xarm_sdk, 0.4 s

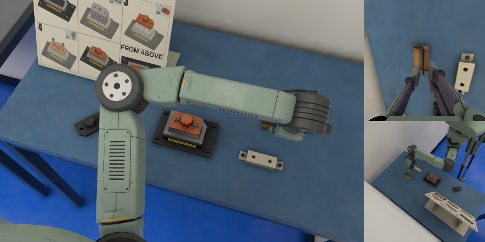R 722 -148 75, 41 9 -91, -89 -19 -42, 20. Base. Camera 246 -97 796, 44 22 -87, 48 -88 1
arm.set_servo_cartesian([722.4, -147.9, 75.4, -155.3, 0.3, -78.0])
arm.set_gripper_position(138)
base.move(0.0, 0.0, 0.0)

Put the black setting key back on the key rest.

arm.set_servo_cartesian([696.2, -152.9, 138.9, -177.8, 0.4, -78.1])
arm.set_gripper_position(354)
